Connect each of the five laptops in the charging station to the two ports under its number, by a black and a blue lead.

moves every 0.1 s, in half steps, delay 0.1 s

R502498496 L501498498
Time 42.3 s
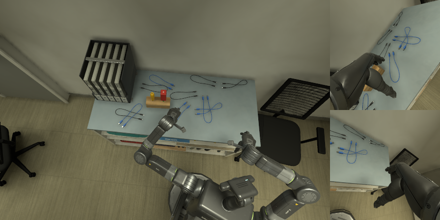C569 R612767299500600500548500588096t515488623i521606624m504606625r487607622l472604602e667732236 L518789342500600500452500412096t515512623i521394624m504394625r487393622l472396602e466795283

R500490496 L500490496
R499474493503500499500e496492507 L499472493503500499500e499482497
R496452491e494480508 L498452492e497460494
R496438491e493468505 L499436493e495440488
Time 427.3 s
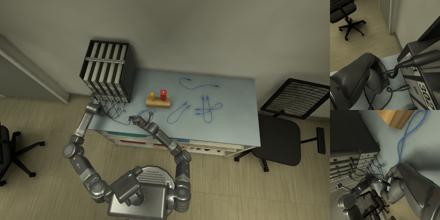C569 R433815353401496515505582558000t518536606i519555608m507545563r490542556l478542551e533825280 L367838386537583543592461497000t518464606i519449607m506455563r489457556l478458551e355789287

hold
R504498500
hold
hold
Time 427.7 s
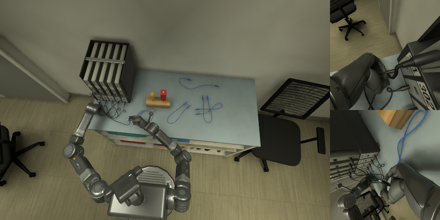C569 R433815353401496515505582558000t518536606i519555608m507545563r490542556l478542551e533825280 L367838386537583543592461497000t518464606i519449607m506455563r489457556l478458551e355789287

hold
L504492502500496500500
L503490506500492500500
L505490512
L504494514501496498500
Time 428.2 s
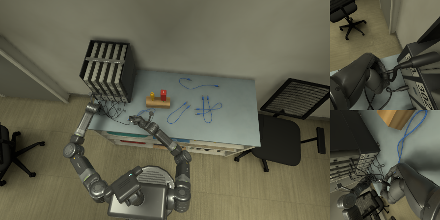C569 R433815353401496515505582558000t518536606i519555608m507545563r490542556l478542551e533825280 L367838387535583544592461500000t518464606i519449607m506455563r489457556l478458551e357789289

L503494511
R502496496 L502494508
L503496506
L505496507
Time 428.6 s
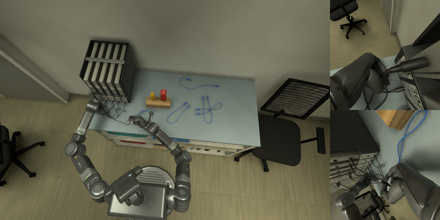C569 R433814353401496515505582558000t518536606i519555608m507545563r490542556l478542551e533825280 L367837389536582544592460501000t518464606i519449607m506455563r489457556l478458551e359789290

L505494507
L504492509
hold
hold
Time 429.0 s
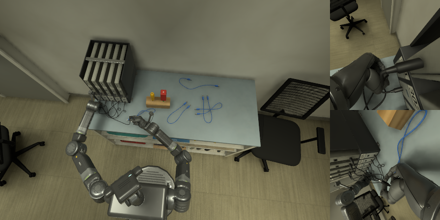C569 R433814353401496515505582558000t518536606i519555608m507545563r490542556l478542551e533825280 L367837390535582544592460501000t516464605i519449607m506455563r489457556l478458551e360789291

hold
L504496502
L502496496
L500496491
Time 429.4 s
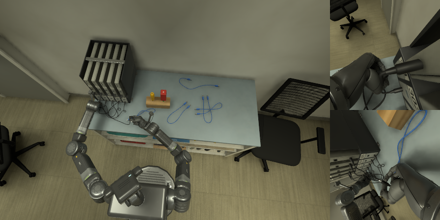C569 R434815353401496515505582558000t518536606i519555608m507545563r490542556l478542551e533825280 L367837390535582545592460501000t516464605i519449607m506455563r489457556l478458551e360789291

L500496487
L500498482
L500496479
hold
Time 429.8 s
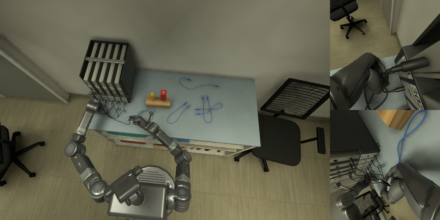C569 R434814353401496515505582558000t518536606i519555608m507545563r490542556l478542551e533825280 L367837388535582544592460501000t516464605i519449607m506455563r489457556l478458551e357789289

hold
L502498496
hold
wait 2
L502500501
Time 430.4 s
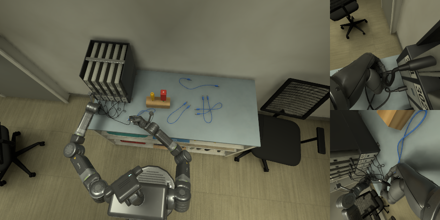C569 R434815353401496515505582558000t518536606i519555608m507545563r490542556l478542551e533825280 L367837387536582544592460501000t516464605i519449607m506455563r489457556l478458551e356789288

L501504503499498497500
L503506504500496496500
L501506503500496496500
hold
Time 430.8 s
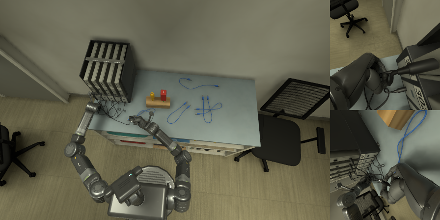C569 R434815353401496515505582558000t518536606i519555608m507545563r490542556l478542551e533825280 L367838388537582545591458502000t516464605i519449607m506455563r489457556l478458551e358790289

hold
hold
L503498499500492496500
L504498502499484493500
L504498505499484493500
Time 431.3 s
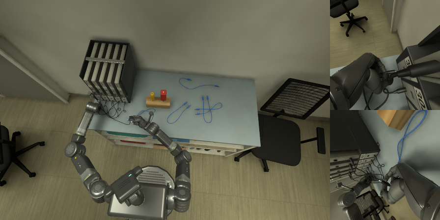C569 R434814353401496515505582558000t518536606i519555608m507545563r490542556l478542551e533825280 L367839388537581546590456505000t516464605i519449607m506455563r489457556l478458551e358790289

L505496507
L503498506
L503496506500500500500
L502496505
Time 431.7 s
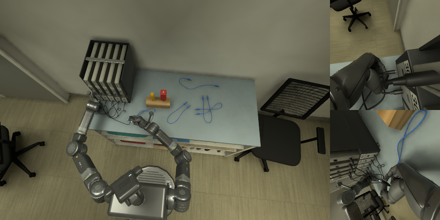C569 R434815353401496515505582558000t518536606i519555608m507545563r490542556l478542551e533825280 L367839390536580547588454510000t516464605i519449607m506455563r489457556l478458551e360790291

L502496505
L503494506
hold
L505490507
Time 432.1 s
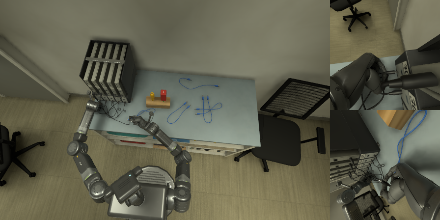C569 R433814353401496515505582558000t518536606i519555608m507545563r490542556l478542551e533825280 L367839390536580547588454511000t516464605i519449607m506455563r489457556l478458551e361790292

L505488507
L505486507
L507488508
L507490508
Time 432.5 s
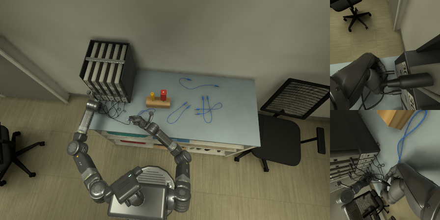C569 R433814353401496515505582558000t518536606i519555608m507545563r490542556l478542551e533825281 L367838390536580547588454511000t515463605i519449608m506455563r489457556l478458551e361790292

hold
hold
hold
L504496502
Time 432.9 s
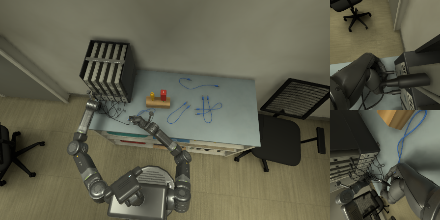C569 R433814353401496515505582558000t518536606i519555608m507545563r490542556l478542551e533825281 L367838391536580547588454511000t514463604i519449608m506455563r489457556l478458551e361790292

L501498498e495494497
L499498493
L500494487
L502494483
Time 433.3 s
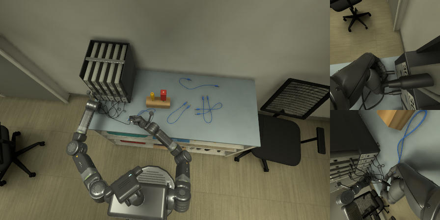C569 R434815353401496515505582558000t518536606i519555608m507545563r490542556l478542551e533825280 L367838390536580548588454510000t515463605i519449608m506455563r489457556l478458551e360789291

L500496479
hold
hold
hold
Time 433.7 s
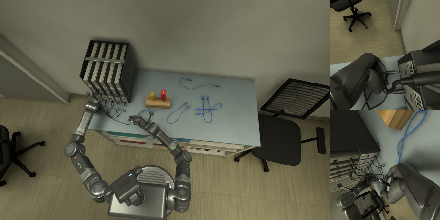C569 R434815353401496515505582558000t518536606i519555608m507545563r490542556l478542551e533825280 L367838388536580547588454510000t515463605i519449608m506455563r489457556l478458551e358789289

hold
L505500498500494496500
L507502499499488493500
L507504504499488493500
L506500506
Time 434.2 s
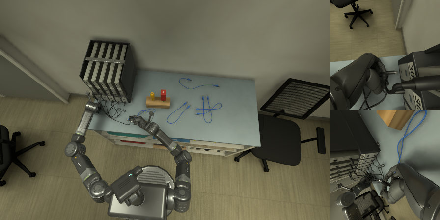C569 R434815353401496515505582558000t518536606i519555608m507545563r490542556l478542551e533825280 L367839388536579549586451516000t515463605i519449608m506455563r489457556l478458551e359790290

L503498506
L502496505500500500500
L502496505
L502496505
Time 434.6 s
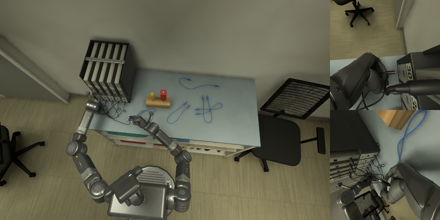C569 R434815353401496515505582558000t518536606i519555608m507545563r490542556l478542551e533825280 L367839390537579549585451516000t515463605i519449608m506455563r489457556l478458551e360790291

L503494504
L504490502
L502488501
L502488501
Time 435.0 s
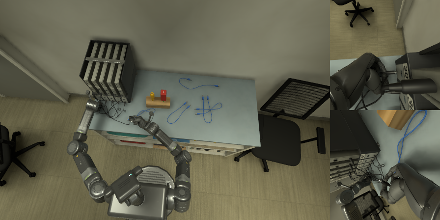C569 R434815353401496515505582558000t518536606i519555608m507545563r490542556l478542551e533825280 L368838390537579549585451516000t515463605i519449608m506455563r489457556l478458551e361789292

L502488501
L502488501
L502490501
hold
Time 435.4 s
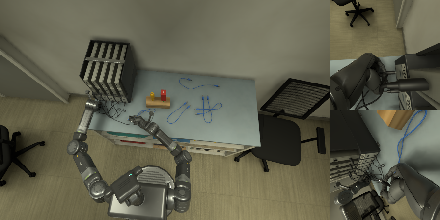C569 R433814353401496515505582558000t518536606i519555608m507545563r490542556l478542551e533825280 L368837391536579549585451516000t515463605i519449608m506455563r489457556l478458551e361789292

hold
L504492502
L505488503500500500500
L507490504
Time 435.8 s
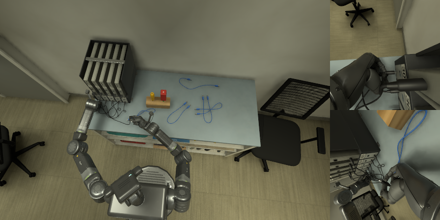C569 R433814353401496515505582558000t518536606i519555608m507545563r490542556l478542551e533825280 L368836391536579549585451517000t515463605i519449608m506455563r489457556l478458551e361789293

L509492505
L508494506
L506492506
L506492506
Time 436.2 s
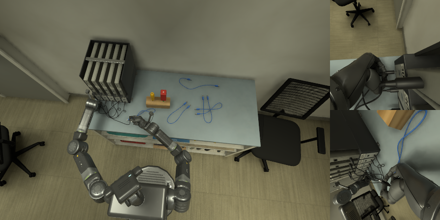C569 R433814353401496515505582558000t518536606i519555608m507545563r490542556l478542551e533825280 L368836391536579549585451517000t515463604i519449608m506455563r489457556l478458551e362789293

hold
hold
L504494502
L501496498
L499498493
